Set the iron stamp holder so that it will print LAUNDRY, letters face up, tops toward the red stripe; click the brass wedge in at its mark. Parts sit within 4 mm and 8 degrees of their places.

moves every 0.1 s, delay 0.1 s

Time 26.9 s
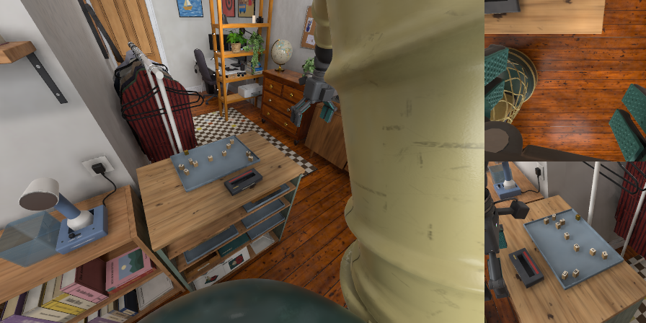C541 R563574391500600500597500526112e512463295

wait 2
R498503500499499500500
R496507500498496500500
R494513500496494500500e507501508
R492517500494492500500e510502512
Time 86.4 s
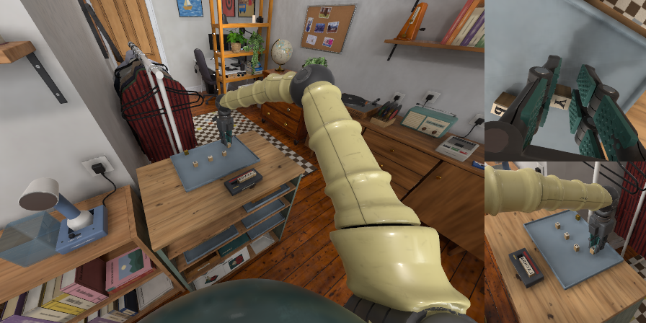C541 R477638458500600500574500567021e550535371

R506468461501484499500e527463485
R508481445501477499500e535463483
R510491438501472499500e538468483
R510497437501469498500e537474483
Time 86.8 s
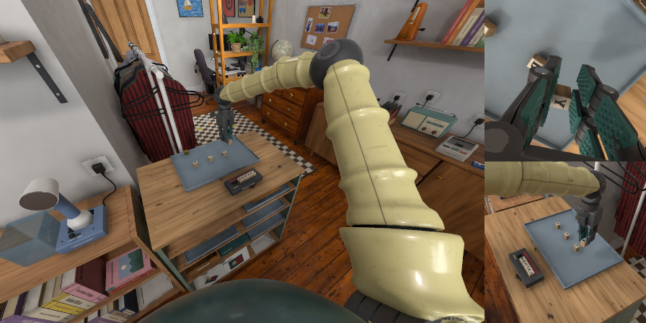C541 R480627440501600503553497585021e563519364

R510500436501467498500e536480484
R510501435501467499500e535483484
R510500435501467500500e534486484
R510500436501467500500e533489485
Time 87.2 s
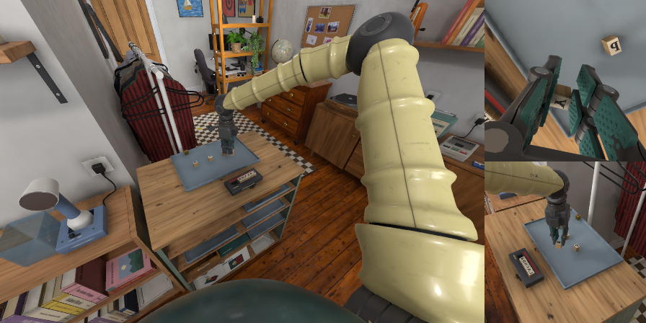C541 R484626416501600507514493599021e575512359

R510502437501467500500e531493487
R509504440501468500500e529496489
R508508448501472500500e523501493
R506511459501477500500e517504496
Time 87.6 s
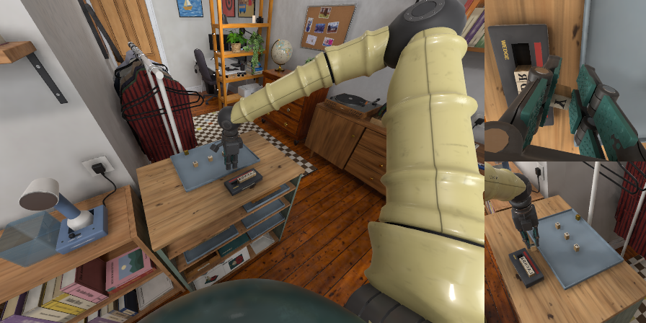C541 R488628386496599509461490592021e590508352

R504513475500484500500e509506500
R501513488499491500500
R500509496
hold
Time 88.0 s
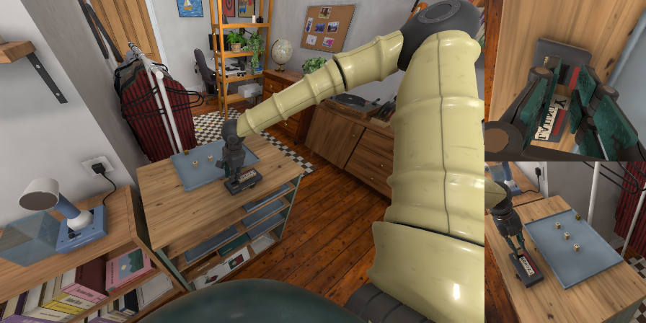C541 R490632377494599509444489582021e592509352

hold
hold
R500506500500500501500
R500513500
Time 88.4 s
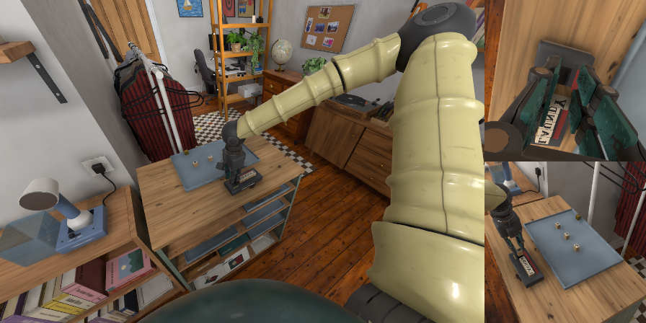C541 R490633377494599509444489582021e592510353

R500514500
R499511500
R500507498
R501504498
